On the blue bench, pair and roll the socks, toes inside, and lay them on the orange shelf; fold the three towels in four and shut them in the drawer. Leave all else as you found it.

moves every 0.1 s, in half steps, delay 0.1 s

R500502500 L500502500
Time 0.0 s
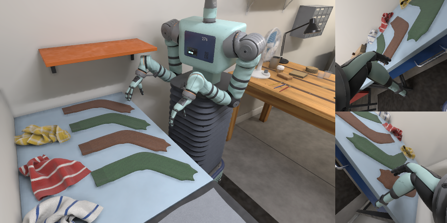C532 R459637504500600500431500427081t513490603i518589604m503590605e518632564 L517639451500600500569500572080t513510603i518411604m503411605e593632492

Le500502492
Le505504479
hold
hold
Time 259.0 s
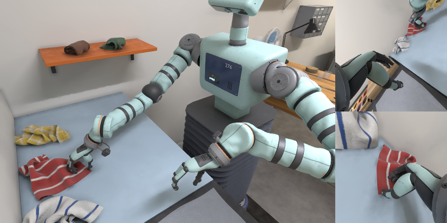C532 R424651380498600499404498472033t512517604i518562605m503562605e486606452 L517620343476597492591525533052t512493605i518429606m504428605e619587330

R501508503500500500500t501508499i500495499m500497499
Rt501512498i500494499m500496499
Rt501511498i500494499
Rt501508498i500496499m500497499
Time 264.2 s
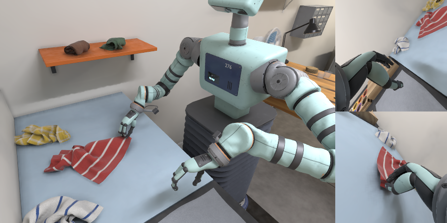C532 R460645426488598487436482425000t514535602i518548604m504549604e498631518 L516620344476597492592525531052t512493605i518429606m504428605e617588330

R525502524500496500500 L454514529501534496500t500498500i500501500
R525502524500496500500 L455514527499534494500t500497500i500501500
R527502524500496500500 L455512527499534494500t500493500i500504500m500503500
R527502524500496500500 L455512527501534496500t500498500i500503500m500504500
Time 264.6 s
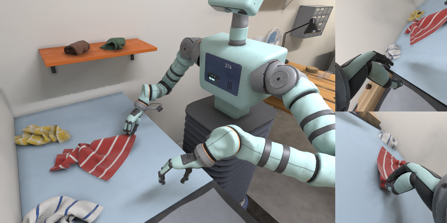C532 R465645431489598486438482423000t514535602i518548604m504549604e501631524 L506623350479598497598521506047t513490605i518430606m504430605e606589328

R526502523500496500500 L455514527501534496500t500497500m500502500
R526502523500496500500 L455514527501532496500t500500499i500502500m500502500
R527502524500496500500 L454514529501532496500t500498500
R527502524500496500500 L454514529499534494500t500494499i500505499m500502499
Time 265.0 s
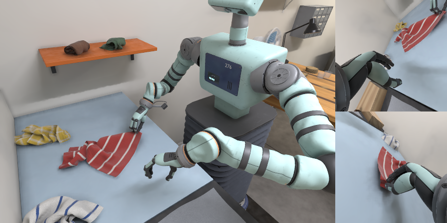C532 R471645436489598486441482422000t514535602i518548604m504549604e505630530 L495626356483599503597517481040t513486604i518434606m504433605e593590328

R526502523501496498500 L456512528498534496500t500500501i500501500m500501500
R524502521501496498500 L456514528499534497500t500496500i500504500m500502500
R515502513 L456516533498534496500t500502500i500500501m500502500
L456518535496534495500i500501500m500502500
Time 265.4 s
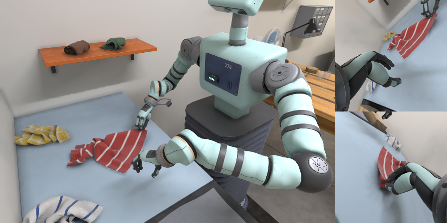C532 R477645441489598486443483420000t514535602i518548604m504549604e508629535 L485629362488599506589513456034t513483605i518437605m504435605e579591331

R502502501 L455520537496532495500i500499500
L455520537495532497500
L457520538495534497500
L457520538495534494500
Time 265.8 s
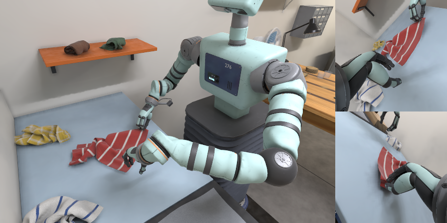C532 R477645441490599486443483420000t514535602i518548604m504549604e508629535 L475634370493600505575509434036t513485604i518437606m504436605e563593338

L455520537493532495500
L457518534495530497500
L476512520497518498500
L495504507
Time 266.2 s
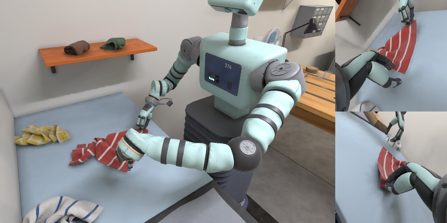C532 R477646441490599486443483420000t514535602i518548604m504549604e508629535 L465637378498600503557504418036t513485604i518436606m504436605e549592348

L503500499
hold
hold
hold
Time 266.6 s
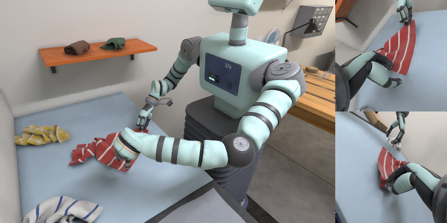C532 R477645441490599486443483420000t514535602i518548604m504549604e508629535 L465638378498600503557503418036t513485604i518436606m504436605e549592348

hold
hold
hold
L495518518500510500500
L488536538498520499500
